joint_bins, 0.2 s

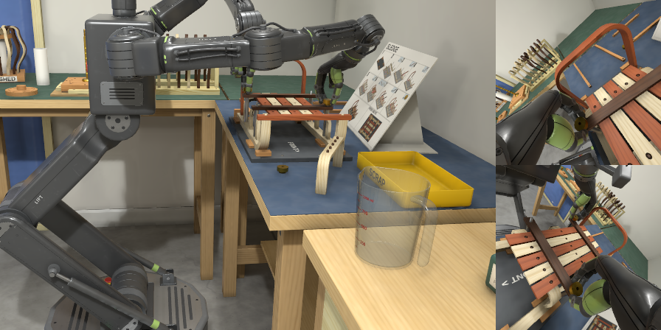R joints 95 14 -84 33 124 -101 -91, 575 -118 975, 0 0 -100, -45 89 0, 20, tips 14 30 124, 24 64 125, 6 64 125, -10 43 55, -22 42 51. L joints 128 1 -116 101 120 -101 170, 375 50 976, 0 1 -100, -4 -100 -1, 20, tips 15 -30 124, 24 -64 126, 6 -65 125, -10 -43 56, -22 -41 51. Torso joints 342. Base. Camera 108 -1483 1264, 17 93 -33, 99 -17 4

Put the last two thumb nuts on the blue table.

128 130 128 132 128 129 130 13 128 128 128 128 128 128 128 128 128 128 128 128 128 128 128 128 128 128 129 128 128 128 13 128 128 128 128 128 128 128 128 128 128 128 128 128 128 128 128 128 128 128
